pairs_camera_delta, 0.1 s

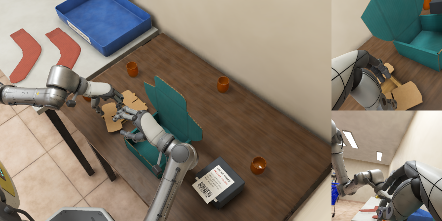R -143 48 980, -80 1 60, -26 -91 -33, 36, tips 14 25 134, 26 77 135, 7 77 135, -11 43 71. L -213 -2 1169, 13 64 76, -93 35 -13, 47, tips 13 -19 134, 26 -83 135, 7 -83 135, -11 -44 72. Base. Camera 1022, -7 -57 -82

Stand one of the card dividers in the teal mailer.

R: position x=+0 y=+0 z=+0 grip=+1 thumb thumb_x=+0 thumb_y=+0 thumb_z=-1 index index_x=+0 index_y=+0 index_z=+0 middle middle_x=+1 middle_y=+0 middle_z=+0 ring ring_x=+0 ring_y=+0 ring_z=+0 | L: position x=-3 y=+0 z=+6 rotation rx=+1.6 ry=-1.8 rz=-0.7 grip=+19 thumb thumb_x=-2 thumb_y=+11 thumb_z=+0 index index_x=+0 index_y=-10 index_z=+0 middle middle_x=+0 middle_y=-10 middle_z=+0 ring ring_x=+0 ring_y=+0 ring_z=+0
